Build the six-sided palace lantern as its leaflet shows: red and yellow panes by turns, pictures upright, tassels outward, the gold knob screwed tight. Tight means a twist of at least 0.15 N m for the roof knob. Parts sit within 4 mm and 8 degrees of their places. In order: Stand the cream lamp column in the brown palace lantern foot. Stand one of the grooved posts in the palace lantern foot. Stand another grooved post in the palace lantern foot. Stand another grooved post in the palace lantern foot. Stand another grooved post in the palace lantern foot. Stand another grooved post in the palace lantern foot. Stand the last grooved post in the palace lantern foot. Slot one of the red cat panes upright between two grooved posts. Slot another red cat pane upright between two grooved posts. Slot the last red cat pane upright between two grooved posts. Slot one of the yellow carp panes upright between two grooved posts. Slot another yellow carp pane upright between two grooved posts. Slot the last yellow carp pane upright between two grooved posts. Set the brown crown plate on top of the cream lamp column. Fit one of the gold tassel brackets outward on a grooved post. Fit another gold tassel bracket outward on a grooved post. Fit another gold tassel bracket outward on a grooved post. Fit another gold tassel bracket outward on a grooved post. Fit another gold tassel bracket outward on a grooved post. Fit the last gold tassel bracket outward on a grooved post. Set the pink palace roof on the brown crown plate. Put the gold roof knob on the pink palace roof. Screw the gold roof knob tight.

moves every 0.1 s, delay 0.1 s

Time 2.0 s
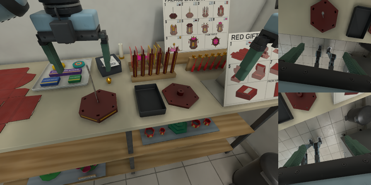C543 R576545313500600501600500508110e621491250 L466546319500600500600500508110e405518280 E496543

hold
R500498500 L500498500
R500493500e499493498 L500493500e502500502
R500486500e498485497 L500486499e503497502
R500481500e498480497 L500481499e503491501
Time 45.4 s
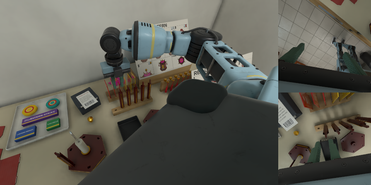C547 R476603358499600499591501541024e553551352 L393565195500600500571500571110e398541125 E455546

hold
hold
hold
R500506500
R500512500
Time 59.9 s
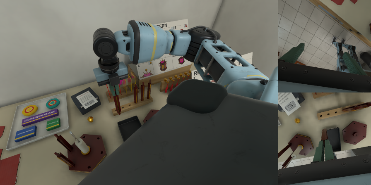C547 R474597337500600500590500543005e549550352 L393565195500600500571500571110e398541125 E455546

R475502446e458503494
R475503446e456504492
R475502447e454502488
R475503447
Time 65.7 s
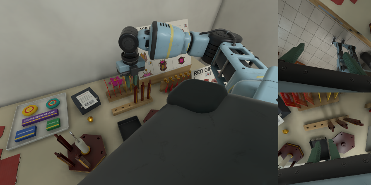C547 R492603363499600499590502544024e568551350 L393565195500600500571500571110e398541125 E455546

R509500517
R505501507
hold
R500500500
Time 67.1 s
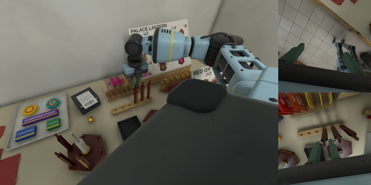C547 R496613369499600499590501544024e571554349 L393565195500600500571500571110e398541125 E455546

hold
R500500500500500500476
hold
hold
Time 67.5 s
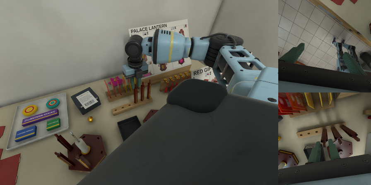C547 R496614369499600499590501544015e571554349 L393565195500600500571500571110e398541125 E455546

hold
hold
hold
R500493500
R500485500
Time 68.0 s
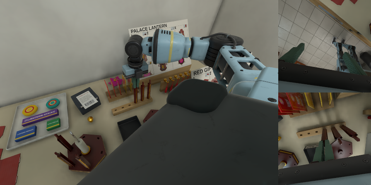C547 R496613369499600499590501544005e571554349 L393565195500600500571500571110e398541125 E455546

R499476499500499500500
R497472497500496500500
R492472493500487500500
R485477487500478500500e487490504
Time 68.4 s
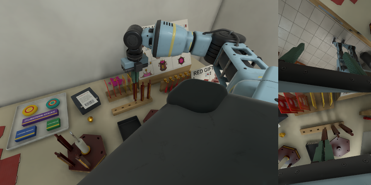C547 R495603368499600499588501548005e570551349 L393565195500600500571500571110e398541125 E455546

R477486481500468500500
R472494476500460500500
R469498474500456500500
R469501473500455500500
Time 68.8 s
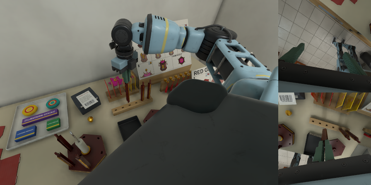C547 R484597359499600499551501586005e563548351 L393565195500600500571500571110e398541125 E455546

R469502473500455500500e471500502
R469502473500455501500e470499501
R469501473500455501500e469500499
R470502473500455501500e468501498
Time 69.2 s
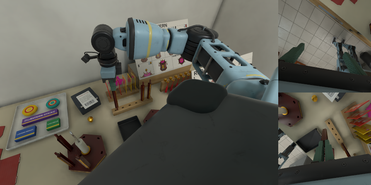C547 R471598347499600499484501599005e549549352 L393565195500600500571500571110e398541125 E455546

R469502473500455501500e466500496
R469503473500455500500
R469501473500455501500
R470503473500455501500
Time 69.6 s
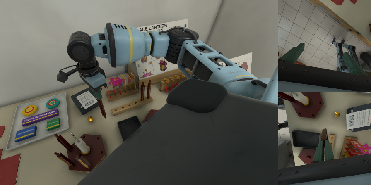C547 R456599335500600499425500566005e534549350 L393565195500600500571500571110e398541125 E455546

R469501474501455501500
R469501474501455500500e465497488
R470501474500456500500e467496487
R472502475500459501500e471499487
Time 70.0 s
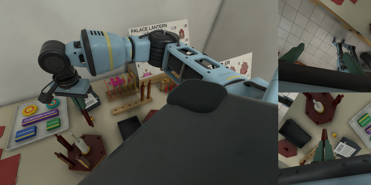C547 R442599322500600499400500495005e515549344 L393565195500600500571500571110e398541125 E455546

R478505481500467501500e477501489
R485508487500477501500
R492511493500487501500
R497513497
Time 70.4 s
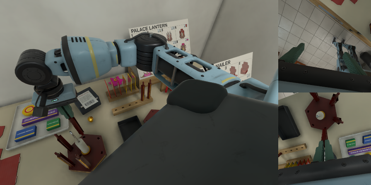C547 R435602315499600500409499460005e509550340 L393564195500600500571500571110e398541125 E455546

R499509499500499500500
hold
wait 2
R501501501
R501503501
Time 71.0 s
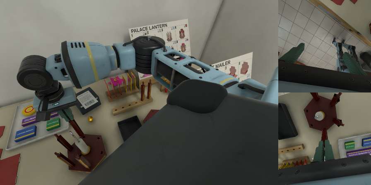C547 R434605315499600500409499458005e508551340 L393564195500600500571500571110e398541125 E455546

R501505501
R501505501
R501505501
R500505500
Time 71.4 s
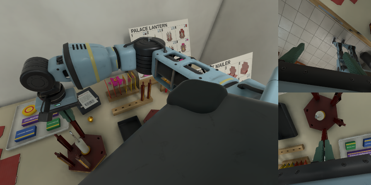C547 R435606315499600500409499458005e508552340 L393564195500600500571500571110e398541125 E455546

R500505500
R500505500
R500506500
R500506500500500499500
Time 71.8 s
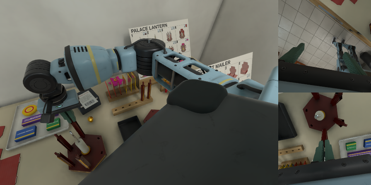C547 R435609315499600500409499458005e509554340 L393564195500600500571500571110e398541125 E455546

R500505500
R501505500
R501505500
R501505500
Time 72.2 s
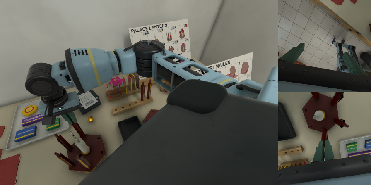C547 R435611315499600500409499458005e508555340 L393565195500600500571500571110e398541125 E455546

R500504500
hold
hold
hold
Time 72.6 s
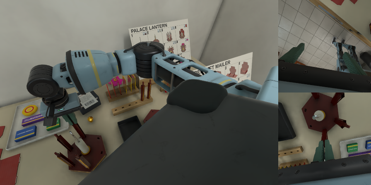C547 R434612315499600500409499458005e508556340 L393565195500600500571500571110e398541125 E455546

R501502500500500500519
hold
R500501500
hold
hold
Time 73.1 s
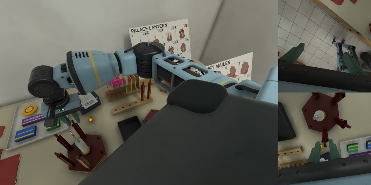C547 R435613315499600500409499458024e509556340 L393564195500600500571500571110e398541125 E455546

hold
R500493500
R500486500
R501481501500501500500
R503480502500503500500
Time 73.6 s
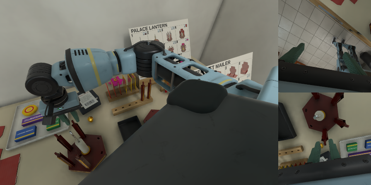C547 R435610315499600500409499458024e508554340 L393564195500600500571500571110e398541125 E455546

R508484507500510500500
R515490512500519500500e515493508
R523496519500529500500e524496512
R529499524500536500500e531499514
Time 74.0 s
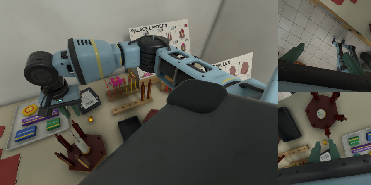C547 R438603318499600500404499473024e512551342 L393565195500600500571500571110e398541125 E455546

R532502526499541499500e535502514
R533500527499543499500
R534500527500543499500
R534499527500543499500
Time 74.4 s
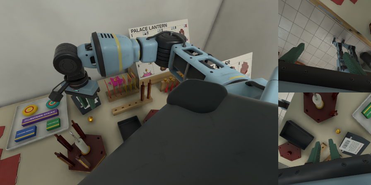C547 R452603330499600499405499532024e527551348 L393565195500600500571500571110e398541125 E455546

R534500527500543500500
R534501528500543500500e538498505
R534500528500543499500
R534499527500543499500
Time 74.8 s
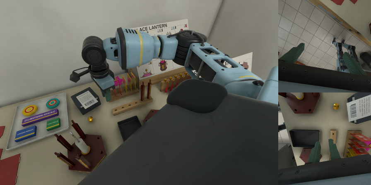C547 R467603342499600500445500584024e544552351 L393565195500600500571500571110e398541125 E455546

R534500527499543499500
R534500528500543500500
R534500528500543500500
R534500527500543499500e531495495
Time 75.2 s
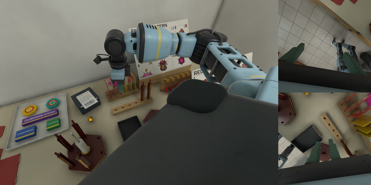C547 R482603354499600500508500600024e560551351 L393565195500600500571500571110e398541125 E455546

R533500527500543499500e528494495
R532500527500542500500e526496494
R530501524500538500500
R525498521500532500500
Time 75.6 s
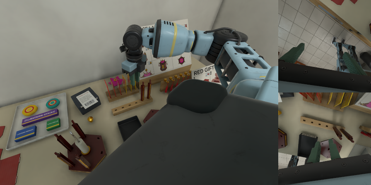C547 R499603368499600500573501569024e575550348 L393565195500600500571500571110e398541125 E455546

R518501514500523499500
R510500509500514499500
R504500504500506500500
hold
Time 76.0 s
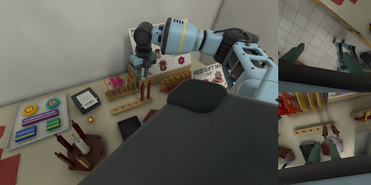C547 R505603373499600499590501544024e578550347 L393565195500600500571500571110e398541125 E455546

R501500500500500500500
hold
R500501500
R499506500
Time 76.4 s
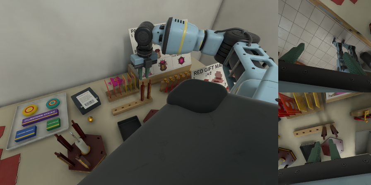C547 R506603374499600499590501543024e578550347 L393565195500600500571500571110e398541125 E455546

R499512500
R500517500
R500519500
R500518500
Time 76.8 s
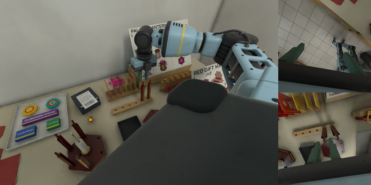C547 R505608374499600499590501543024e578551347 L393565195500600500571500571110e398541125 E455546

R500514500
R500507500
R500502500
hold
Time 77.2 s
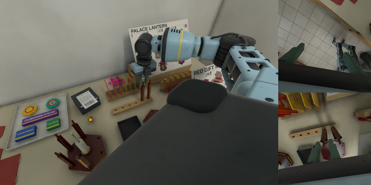C547 R506614374499600499590501543024e578553347 L393565195500600500571500571110e398541125 E455546

R500500500500500500476
hold
hold
hold
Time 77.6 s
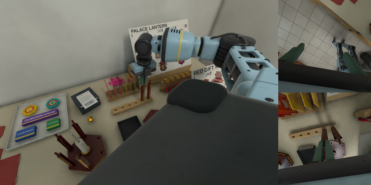C547 R505614374499600499590501543005e578553347 L393565195500600500571500571110e398541125 E455546

hold
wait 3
R500494500
R500486500
R499478499
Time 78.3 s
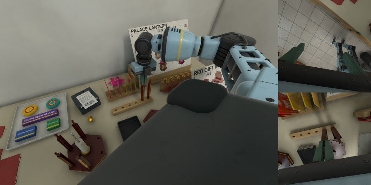C547 R505612374499600499590501543005e578553347 L393565195500600500571500571110e398541125 E455546

R498473497500499500500
R494471490500496500500
R488474480500492500500e494490503
R480484468500487500500
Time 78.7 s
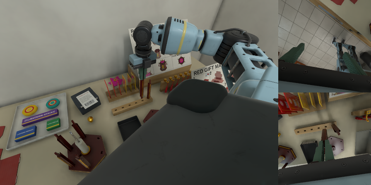C547 R503600370499600500588501547005e578550347 L393565195500600500571500571110e398541125 E455546

R474494458500483499500
R470499452500481500500
R469502450499480500500
R469503450499480500500
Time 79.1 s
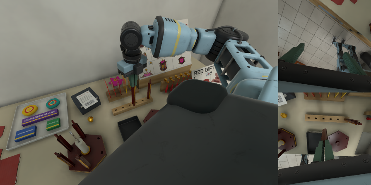C547 R492597351499600500573500568005e571549349 L393564195500600500571500571110e398541125 E455546

R469502450500480500500e463501505
R469502450500480500500e458500503
R469502450500480501500e455502501
R469503449499480500500e452504499
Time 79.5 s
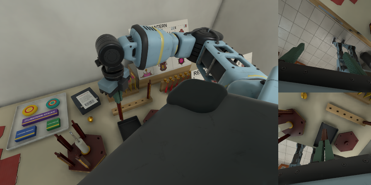C547 R478599329500600500549500587005e554550352 L393565195500600500571500571110e398541125 E455546

R469502450499480500500e449503495
R470501452500481501500
R473502456500483501500
R479506466500486500500
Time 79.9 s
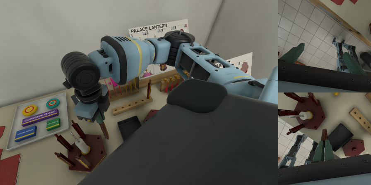C547 R465599307500600500521500598005e532551350 L393565195500600500571500571110e398541125 E455546

R485509477500490500500
R492512488
R498513496
R500508499
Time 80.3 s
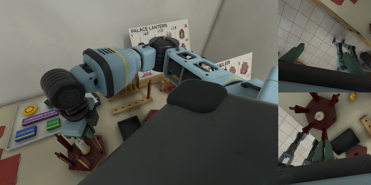C547 R459604298500600500509500600005e520554346 L393565195500600500571500571110e398541125 E455546

hold
R500500500500499500500
hold
hold
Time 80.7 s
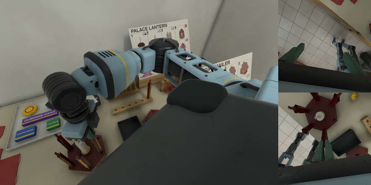C547 R459605298500600500508500600005e520555345 L393565195500600500571500571110e398541125 E455546

hold
R500502500
R501504499
R501505499
R500505499
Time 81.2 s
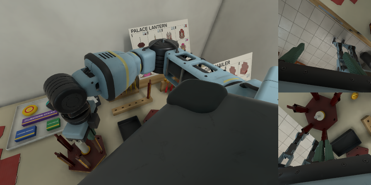C547 R459606298500600500508500600005e520556345 L393565195500600500571500571110e398541125 E455546

R500506500
R500505500
R500505500
R500505500
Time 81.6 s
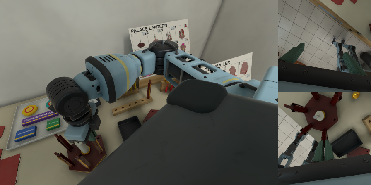C547 R459608298500600500508500600005e520557345 L393565195500600500571500571110e398541125 E455546

R500506500
R500506500
R500505500
R500505500
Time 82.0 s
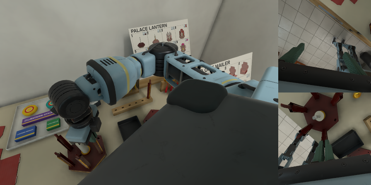C547 R459611298500600500508500600005e521559345 L393565195500600500571500571110e398541125 E455546

R500505500
R500505500
hold
hold
